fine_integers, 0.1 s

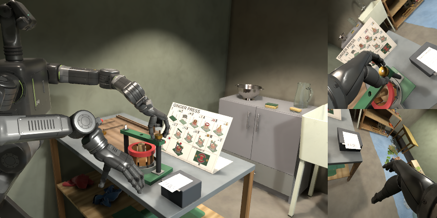R 402 -405 990, 0 0 -100, 99 -17 0, 96, tips 15 -12 123, 21 106 124, 4 106 125, -13 107 122, -28 104 102. L 554 -59 1004, 0 -1 -100, -93 -38 0, 38, tips 15 -20 124, 24 -73 126, 6 -73 125, -10 -41 66, -21 -39 60. Base. Camera 435 -1117 1434, 13 95 -28, 99 -13 1
40153,-40488,98971,-24008,-20208,10,9600,1497,-1204,12307,2110,10565,12424,396,10634,12532,-1253,10669,12162,-2815,10436,10223,55400,-5875,100444,25988,-17475,101,3780,1541,-2034,12443,2354,-7329,12582,638,-7300,12538,-1021,-4082,6564,-2112,-3909,5965,0,0,0

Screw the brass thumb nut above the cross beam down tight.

40151,-40470,98957,-23997,-20206,3,9600,1492,-1200,12307,2112,10562,12425,393,10631,12533,-1256,10666,12164,-2816,10434,10224,55402,-5846,100516,28224,-13868,15,3787,1536,-2007,12381,2353,-7342,12585,636,-7306,12535,-1023,-4075,6508,-2147,-3904,5912,4,-12,-1
